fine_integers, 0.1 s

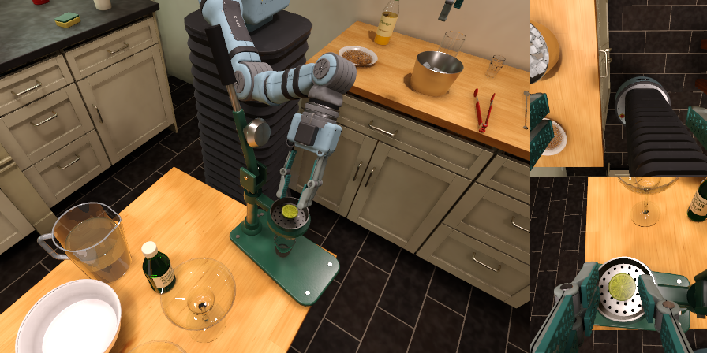R 492 -529 221, 11 -60 -80, -99 0 -13, 39. L 551 211 354, 0 0 -100, 0 -100 0, 120. Camera 644 -900 702, -34 58 -74, 83 56 5
49215,-52876,22087,18573,-19352,7511,3889,55125,21142,35433,-31401,5,37,12000

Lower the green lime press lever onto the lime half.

48972,-51786,23781,17350,-18622,8996,3888,55142,21204,35418,-31412,5,28,12000
